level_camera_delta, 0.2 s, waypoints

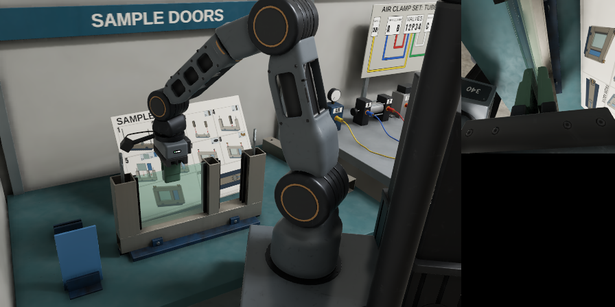R -131 505 898, 0 100 0, -46 0 89, 5. Base. Camera 1453, 1 44 90, 100 -3 0

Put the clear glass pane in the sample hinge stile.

R500500500500500500515 B500500500
